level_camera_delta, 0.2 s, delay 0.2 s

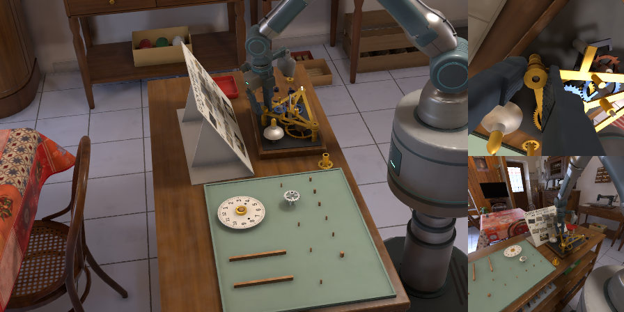R 53 1145 1732, 9 99 5, 84 -10 54, 23. Base. Camera 1242, -3 61 79, 100 5 0

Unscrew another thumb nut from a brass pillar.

R498499502500469500477 B500500500
